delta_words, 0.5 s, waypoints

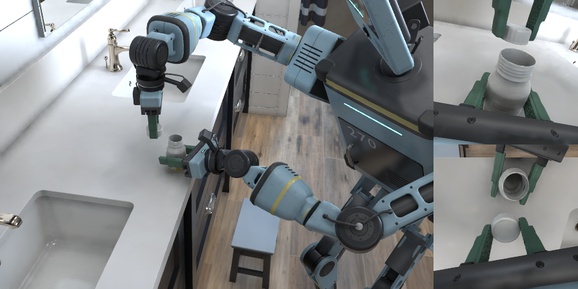R -148 639 991, 0 100 -1, 5 -1 -100, 43. L -109 711 976, -88 20 43, 43 0 90, 49. Camera 748, 1 57 82, 100 -2 0

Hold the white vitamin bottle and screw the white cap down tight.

R right 62 up 38 near 15 ccw 38 close 10 L right 0 tipaway 0 close 10
